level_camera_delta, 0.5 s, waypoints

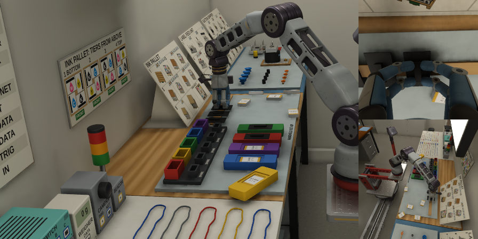R 107 685 2045, 0 100 0, 26 0 97, 10, tips 18 -14 130, 18 12 130, -18 13 130, -18 -13 130. Base. Camera 1506, -4 33 94, 99 11 0

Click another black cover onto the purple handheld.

R501479492500500500490t500504498i500493496m500493496r500507496
